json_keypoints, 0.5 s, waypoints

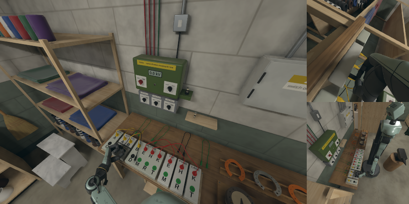R 455 -318 87, -39 -90 -17, 92 -40 2, 0, tips 22 45 129, 25 65 131, 8 53 85, -13 49 75. Base. Head -62 38. Camera 67 -74 839, 37 -70 -61, -88 -47 0
{"arm": {"points": [501.7, -209.0, 107.7, 445.6, -313.6, 87.1, 463.9, -321.6, 87.5], "thumb": [21.8, 45.3, 129.1], "index": [24.7, 65.2, 131.5], "middle": [8.4, 53.0, 84.6], "ring": [-13.3, 49.0, 75.3]}, "base": [0.0, 0.0, 0.000], "head": [-1.083, 0.664]}

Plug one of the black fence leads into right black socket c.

{"arm": {"points": [501.9, -210.1, 108.5, 445.4, -314.4, 87.7, 463.7, -322.4, 87.8], "thumb": [21.7, 41.8, 129.1], "index": [24.2, 68.4, 131.2], "middle": [8.4, 52.9, 85.3], "ring": [-13.2, 49.0, 76.3]}, "base": [0.1, 0.0, -0.001]}
